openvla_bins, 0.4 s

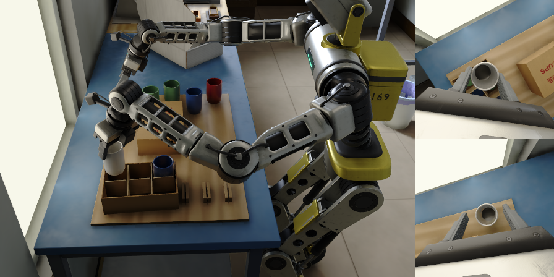R -295 -194 1461, -51 68 52, 1 -61 79, 77. L -250 26 1126, -32 58 75, 63 -46 63, 56. Base. Camera 860, 1 -79 -61

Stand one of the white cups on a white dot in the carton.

128 130 130 128 128 128 179 128 131 130 128 128 128 120 128 128 128
